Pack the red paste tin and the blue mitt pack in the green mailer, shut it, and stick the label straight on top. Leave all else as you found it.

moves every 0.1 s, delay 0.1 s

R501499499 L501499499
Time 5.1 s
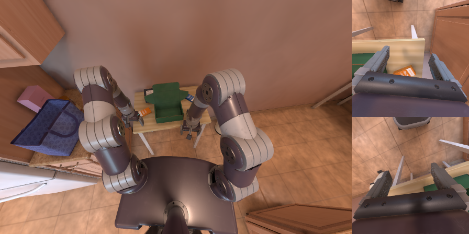C558 R518678329500600501400500507094e527555305 L425682348500600499400500507094e434562319

R501496499 L501496499
R500490499e500491500 L501489499e500491500
R500481499e500482500 L501481499e500482500
R501475499e500476499 L500475499e500477499
R501474499e501476498 L500474499e501477498
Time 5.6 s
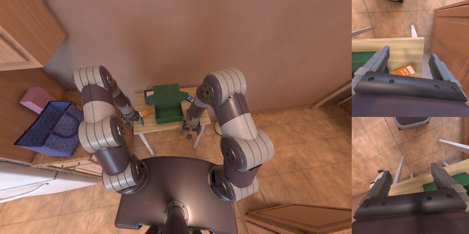C558 R518677329500600501400500507094e528554304 L425681348500600499400500507094e434561318

R501477499e501479499 L501476499e500478499
R501481499e500482501 L501480499e500481502
R501487499e498485505 L501486499e499485505
hold
hold
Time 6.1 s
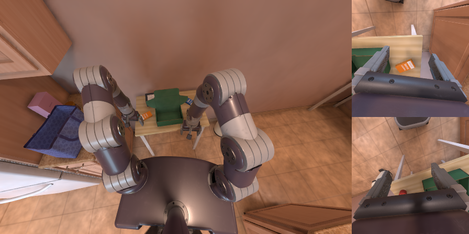C558 R518678329500600501400500507094e527556305 L425682348500600499400500507094e434562319

hold
hold
hold
B503500503
B513498516
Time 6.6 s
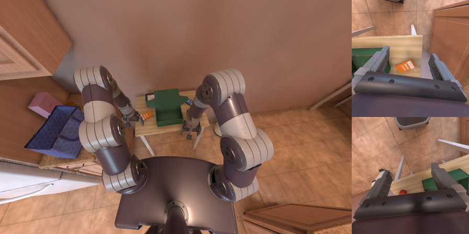C558 R518678329500600501400500507094e527555305 L425682348500600499400500507094e434562319

B527495534
B540494550
B547494557
B545494554
B535494543
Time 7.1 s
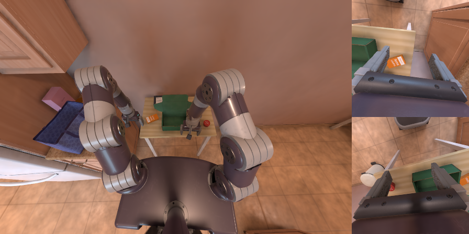C558 R518678329500600501400500507094e527556302 L425682348500600499400500507094e434562318

B519497525
hold
hold
hold
hold
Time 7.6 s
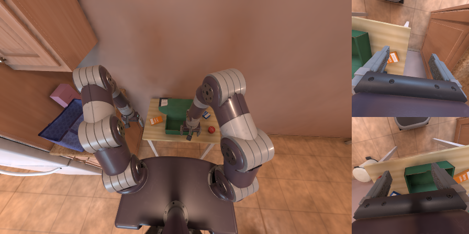C558 R519677328500600501400500507094e527555305 L425682347500600500400500507094e434561319

hold
hold
hold
hold
hold
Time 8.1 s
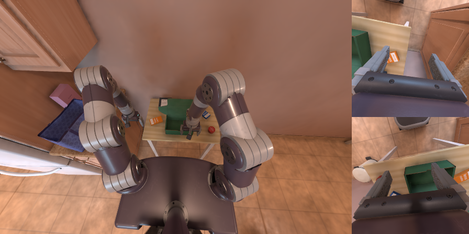C558 R518678329500600500400500507094e527555304 L425682347500600499400500507094e434562318

hold
B502500500
B510500500
B524500500
B538500500
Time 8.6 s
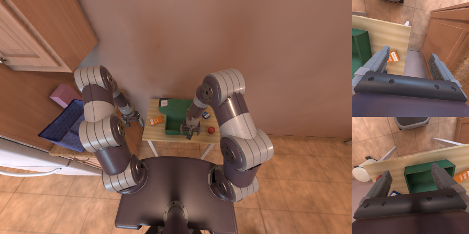C558 R519678330500600501400500507094e527556305 L425682349500600500400500507094e434562320

B546500500
B544500500
B534500500
B518500500
hold
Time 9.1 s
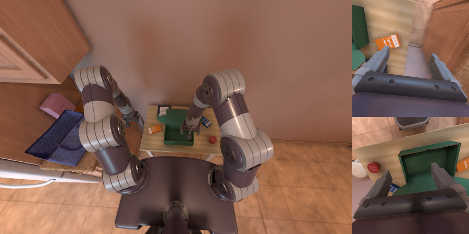C559 R518679327500600500400500507094e527555300 L425683346500600498400500507094e434562314

hold
hold
hold
hold
hold
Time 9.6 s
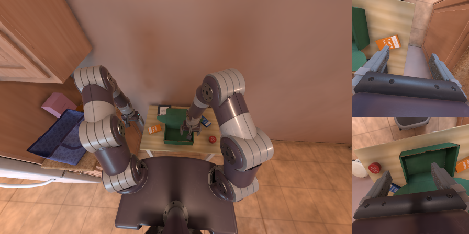C558 R518678329500600501400500507094e527556305 L425682348500600499400500507094e434562319

hold
hold
hold
hold
R506503501501500500500 L503499502501502501500
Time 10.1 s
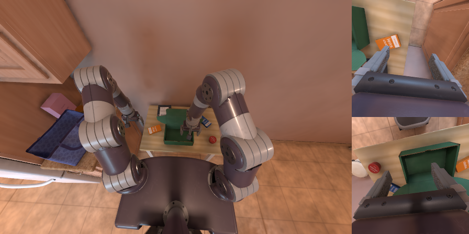C558 R518678329500600501400500507094e527555305 L425682348500600499400500507094e434562319

R512507501502500500500 L505499504503505503500
R523513501503499501500 L509498506506510504500
R534519501505499501490 L514497508509515505487
R543525502507499501500e527519521 L522496512513520504500
R547528503508499501500 L526495516515523503460
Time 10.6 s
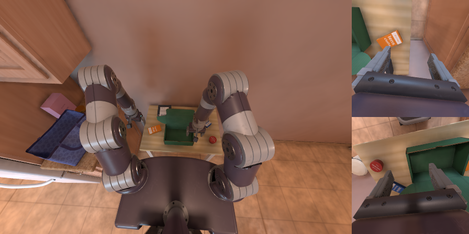C558 R529685330499600506400499506084e533559308 L430682351495599510403493524081e438561318

R543524504508499500500 L524496514513522501460
R536519504507500499500 L521497511510518499489
R530516503506500498500 L520497508509516498500
R533518502507500498500 L521496509509518497500
R542523504509499498500e540527515 L525494511511523496500e501500501
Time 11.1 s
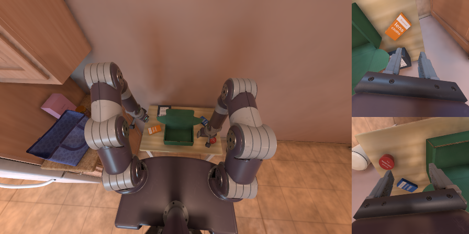C558 R551698332499598519400498504084e551572316 L442680359504595532419484556040e443559320

R547526503510499498500 L530493511511528495500
R545526504509499498500 L530493510508531494500
R535520503508499499500 L528493507505531493500
R523513501506499499500 L524493505501531492500
R512507500504499499500 L521493503498531493500
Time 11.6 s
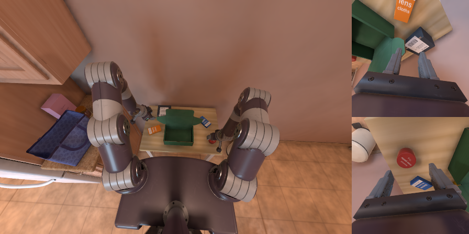C558 R570710334500595533400499502084e571586318 L457677364533588533457483589040e440560322

R505502500 L516493501494531495500
L512494499492528497500
L507495498491524498500
L504495498492518499500
L502496498495512500500
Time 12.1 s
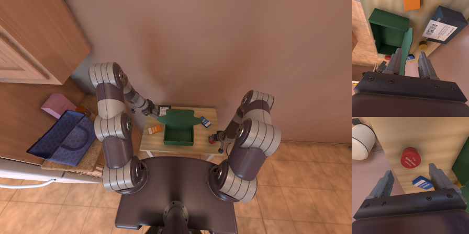C558 R572711334501594534400500501084e573587318 L463675364547588504497496600040e440563326

L501498498498507500500
L501499498499503500500
hold
hold
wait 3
L499499498
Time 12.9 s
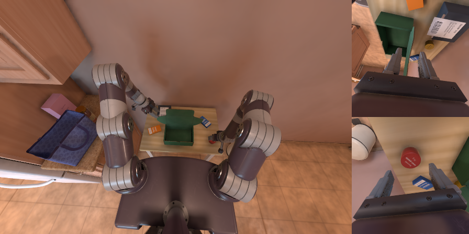C558 R572711334501594534400500501084e573587318 L464674363547588497506500600040e441565327

R500498499
hold
hold
hold
R499505501
R499512502
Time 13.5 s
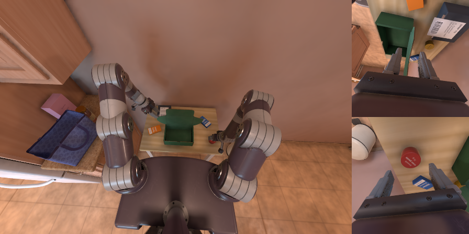C558 R572711334501594534400500501084e573588318 L464674363547588497506500600040e441565327

R499519504 L500499499
R499524505500500500497
R499526505
R500525504500500500497
R500519502
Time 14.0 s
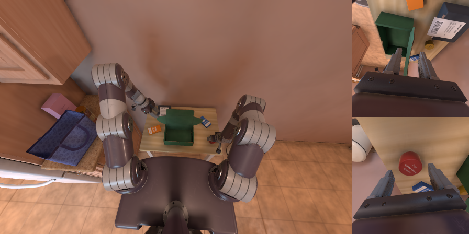C558 R571723337500594534400500501078e573600321 L464674363547588497506500600040e441565327

R500514501
R500507500
hold
hold
R500499499501500500497
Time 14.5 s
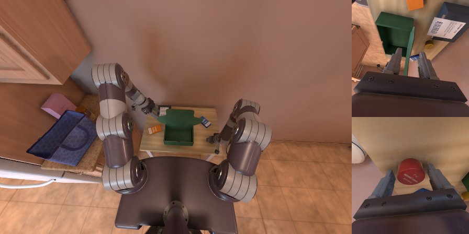C558 R571728338500594534400500501078e573604322 L464674363547588497506500600040e441565327

hold
R500499499500500500497
R500499500500500500497
R500499500500500500497
R499499499500500500497
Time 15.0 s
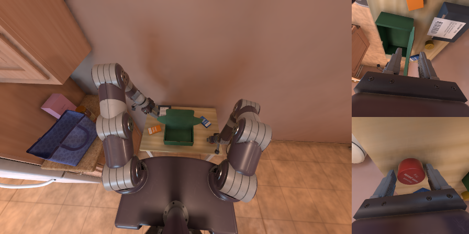C558 R571728338500594534400500501071e573604321 L464674363547588497506500600040e441565327

R499499499500500500497
R500499499500500500497
R500499499500500500497
R500499499500500500497
R500499499500500500497
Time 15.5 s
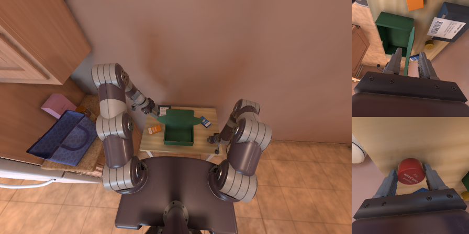C558 R571728338500594534400500501063e573604322 L464674363547588497506500600040e441565327

R500499499500500500497
R500499499500500500497
R500500499500500500497
R500500500500500500497
hold
R500500500500500500497
hold
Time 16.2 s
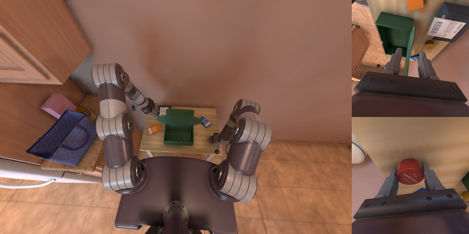C558 R571728338500594534400500501058e573604322 L464674363547588497506500600040e441565327

R500500499500500500497
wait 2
R500494499
R500486499
R498474500501499500500
R494466500500496501500
R483469501500487503500
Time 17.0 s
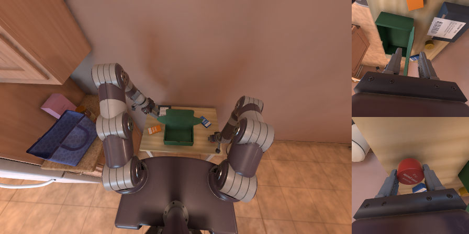C558 R570719338499594534400499499058e572595320 L464674363547588497506500600040e441565327

R471477503500479504500
R461481504500472505500
R456481504500469505500
R454479503501467505500
R454478503502467504500
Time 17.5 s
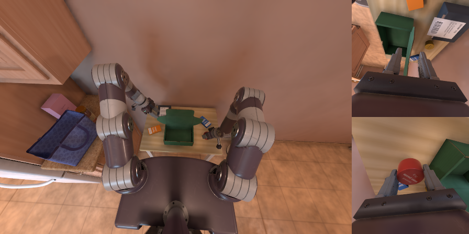C558 R551708340477593528412493453058e564585322 L464674363547588497506500600040e441565327

R455480502502467503500
R456482501502467502500
R458487499502467501500
R459493498502467499500
R461497496502467498500
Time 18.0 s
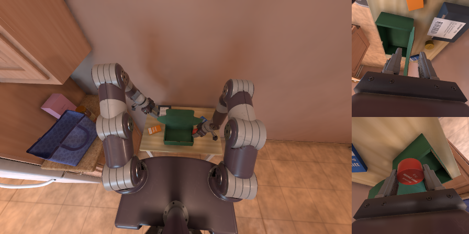C558 R529700341464592513452494412058e550578325 L464674363547588497506500600040e441565327

R463499496503468497500
R469499495503473498500
R476499495503478498500
R484499496502485499500
R490499497501491499500
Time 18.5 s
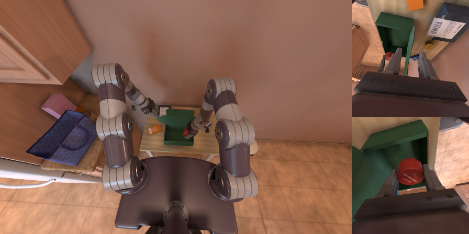C558 R515700339466594502493499400058e538578326 L464674363547588497506500600040e441565327

hold
hold
R501499498500500501500
hold
hold
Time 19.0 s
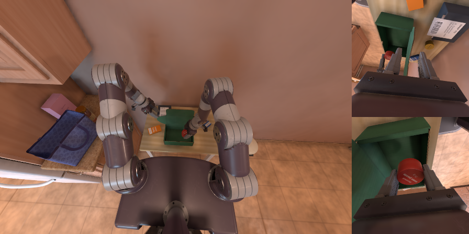C558 R513700339466594500498500400058e535578326 L464674363547588497506500600040e441565327

hold
R500499499
R500503500
R501509502
R501519506
R502531510
R502539509
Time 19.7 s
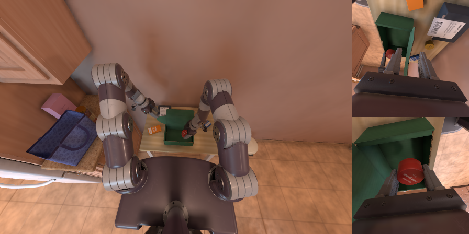C558 R513706341465594500498499400058e535586329 L464674363547588497506500600040e441565327

R501542505
R501537502
R501527500
R501517499
R500512499
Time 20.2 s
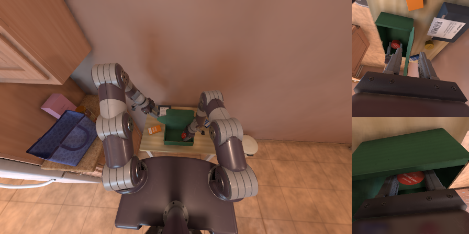C558 R514724343465594500499499400058e535601332 L464674363547588497506500600040e441565327

R500508499501500500515
R500504499
hold
hold
R501495499
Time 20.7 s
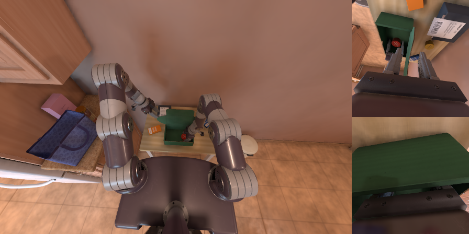C558 R514728343465594500498500400073e535605332 L464674363547588497506500600040e441565327

R501489499
R500477499
R500464499
R505455497500502499500
R515453494500506498500
